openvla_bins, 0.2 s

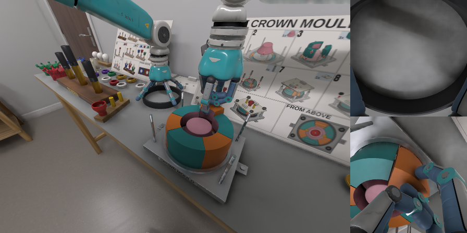R 88 -27 289, -1 78 62, 81 37 -46, 0, tips 0 22 82, 20 0 124, 0 -5 106, -21 0 124. L -55 -86 493, 0 79 62, 85 -33 41, 126, tips 0 97 106, 98 0 107, 0 -101 103, -101 0 103. Base. Head 11 38. Camera 250, 0 -78 -62

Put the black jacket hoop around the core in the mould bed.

127 133 131 128 128 128 0 128 128 128 128 128 128 128 128 128 128 128 128 128 128 128 128 128 128 255 128 124 131 125 128 132 128 133 133 133 128 134 128 128 128 128 128
